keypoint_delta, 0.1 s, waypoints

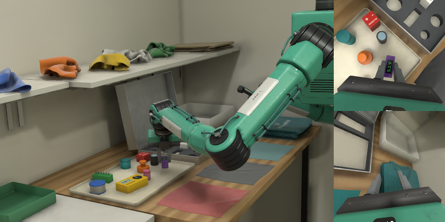R 323 479 2052, -35 59 73, 26 -69 68, 49. L -31 533 1625, -2 93 38, 100 0 5, 23. Base. Camera 585, -1 21 98, 100 4 0

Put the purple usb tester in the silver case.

R501500500498500500498500500 L501489507495499501504499501
